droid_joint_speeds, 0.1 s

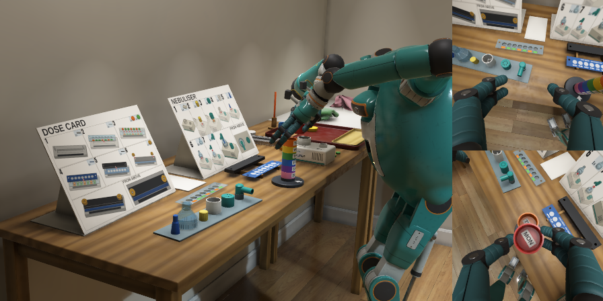R joints 82 18 -54 120 48 -105 154, 379 107 195, 44 29 -85, 59 -80 3, 38, tips 0 -27 145, 12 28 147, -12 28 146. L joints 45 111 -39 130 -97 37 -60, 451 343 203, 58 -21 -79, -34 -94 0, 65, tips 0 42 146, 12 -40 147, -12 -40 147. Torso joints 466. Base. Camera 527 2021 602, 5 -97 -25, -100 -6 3

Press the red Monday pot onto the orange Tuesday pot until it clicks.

[0.00, 0.00, 0.00, 0.00, 0.00, 0.00, 0.00, 0.81, 0.000, 0.000, 0.000, 0.000, 0.000, 0.000, 0.000, 0.000, 0.000, 0.00, 0.00, 0.00, 0.00, 0.00, 0.00, 0.00, 0.48, 0.000, 0.000, 0.000, 0.000, 0.000, 0.000, 0.000, 0.000, 0.000, 0.000, 0.000, 0.000, 0.00]
